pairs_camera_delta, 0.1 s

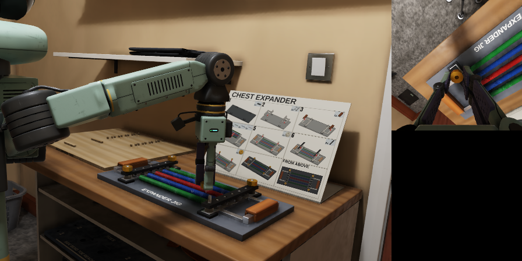R 25 110 803, -5 98 18, -16 -19 97, 25. Base. Camera 354, 5 -98 -19

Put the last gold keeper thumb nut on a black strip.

position x=+7 y=+4 z=+0 rotation rx=+0.3 ry=-5.4 rz=-1.0 grip=-10
